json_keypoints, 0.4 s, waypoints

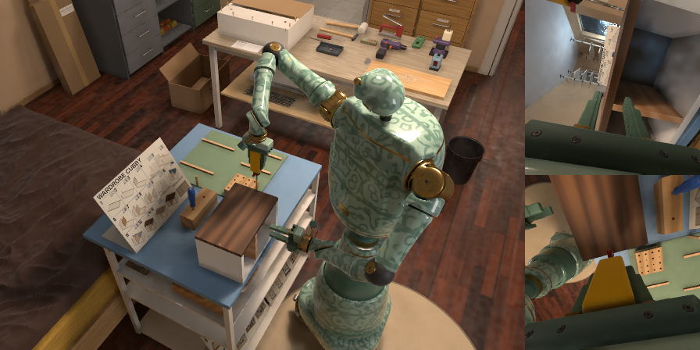R 317 -331 354, 3 0 -100, 50 -87 2, 42. L 371 -127 184, 53 -85 0, 0 -1 -100, 34. Base. Camera 1001 823 1562, -38 -62 -69, -85 52 0
{"right": {"points": [313.1, -330.9, 474.2, 301.6, -304.6, 353.7, 332.3, -358.3, 354.9]}, "left": {"points": [306.8, -25.1, 183.3, 370.5, -126.9, 156.7, 370.7, -126.6, 210.6]}, "base": [0.0, 0.0, 0.000]}

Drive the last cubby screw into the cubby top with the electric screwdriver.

{"right": {"points": [313.2, -333.5, 461.3, 303.8, -310.1, 341.1, 329.1, -355.6, 341.6]}, "left": {"points": [308.2, -26.3, 182.9, 371.9, -128.0, 156.0, 372.2, -127.8, 209.9]}, "base": [0.1, 0.1, 0.000]}
